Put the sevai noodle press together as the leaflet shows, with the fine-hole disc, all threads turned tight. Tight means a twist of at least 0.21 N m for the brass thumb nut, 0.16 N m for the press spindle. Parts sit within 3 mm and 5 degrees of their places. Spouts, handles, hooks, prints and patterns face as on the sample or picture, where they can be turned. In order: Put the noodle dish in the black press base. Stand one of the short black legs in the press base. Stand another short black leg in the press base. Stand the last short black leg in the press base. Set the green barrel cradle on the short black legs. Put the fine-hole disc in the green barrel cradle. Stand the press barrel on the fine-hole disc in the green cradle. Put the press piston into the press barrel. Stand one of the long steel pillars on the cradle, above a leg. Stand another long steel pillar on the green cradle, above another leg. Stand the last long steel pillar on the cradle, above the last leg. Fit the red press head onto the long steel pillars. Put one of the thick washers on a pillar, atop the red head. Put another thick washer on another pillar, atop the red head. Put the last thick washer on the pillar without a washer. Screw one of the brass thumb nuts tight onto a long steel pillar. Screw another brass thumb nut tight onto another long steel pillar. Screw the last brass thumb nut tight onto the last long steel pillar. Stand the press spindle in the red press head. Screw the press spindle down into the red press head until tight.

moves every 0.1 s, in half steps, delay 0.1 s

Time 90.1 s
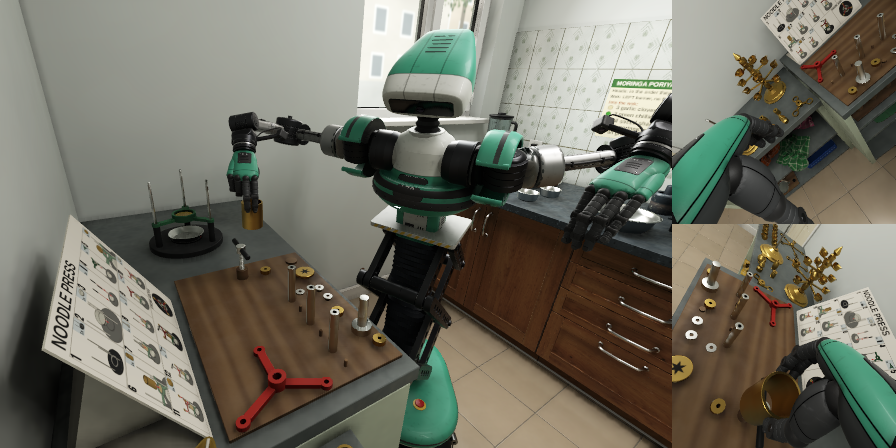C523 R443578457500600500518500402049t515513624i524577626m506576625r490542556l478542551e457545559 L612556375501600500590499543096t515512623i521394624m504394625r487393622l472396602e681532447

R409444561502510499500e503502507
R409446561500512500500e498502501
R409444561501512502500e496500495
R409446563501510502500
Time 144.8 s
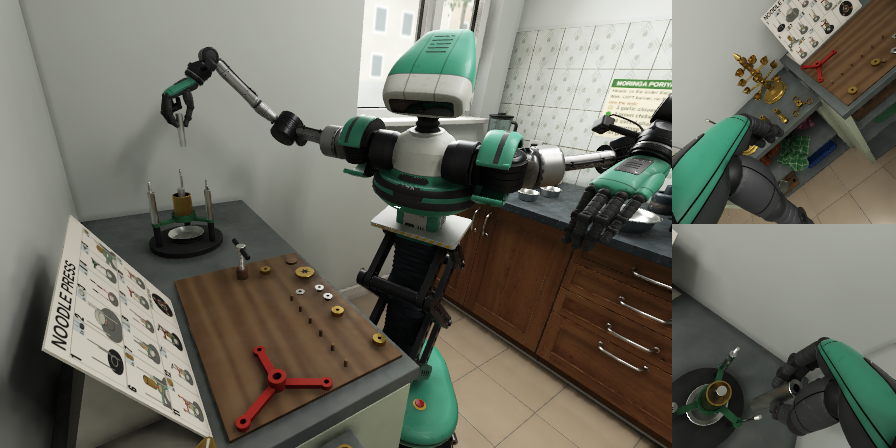C523 R375538519501600499413501451012t514533624i524559625m506561625r490542556l478542551e455543555 L612556375501600500590499543096t515512623i521394624m504394625r487393622l472396602e681532447

R459564535503516501500
R480562519e536476554
R496544506
R499522498
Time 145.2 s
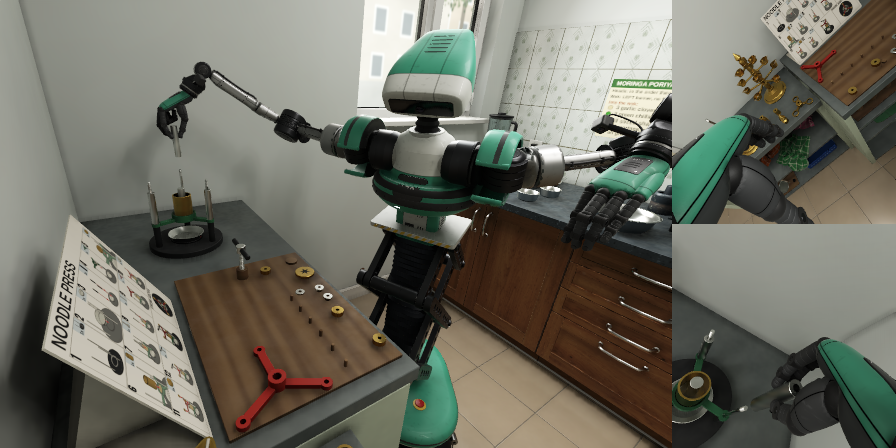C523 R370550525501600500410501457012t514533624i524559625m506561625r490542556l478542551e460540562 L612555375501600500590499543096t515512623i521394624m504394625r487393622l472396602e681532447

hold
hold
hold
R502514499
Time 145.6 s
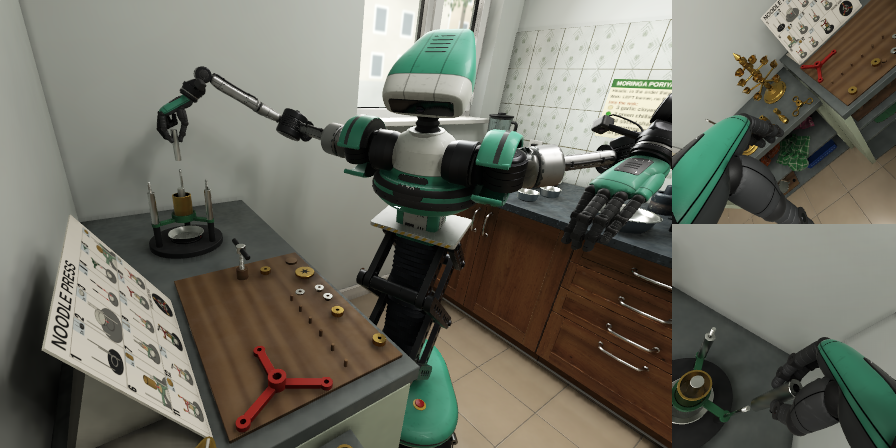C523 R369551524500600500410501457012t514533624i524559625m506561625r490542556l478542551e460540563 L612556375501600500590499543096t515512623i521394624m504394625r487393622l472396602e681532447

R502530499
R503536501
R500528500
R500518500
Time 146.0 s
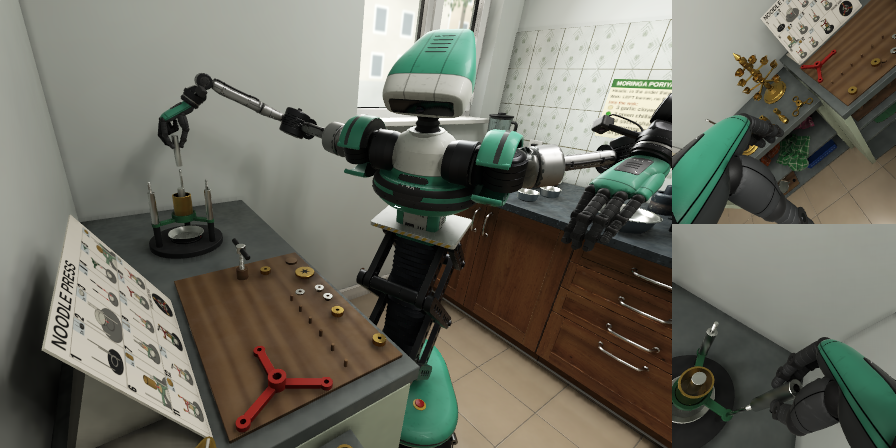C523 R370557524500600500410500457012t514533624i524559625m506561625r490542556l478542551e463538566 L612556375501600500590499543096t515512623i521394624m504394625r487393622l472396602e681532447

R500510500
R502506499
R502504499
R502506499
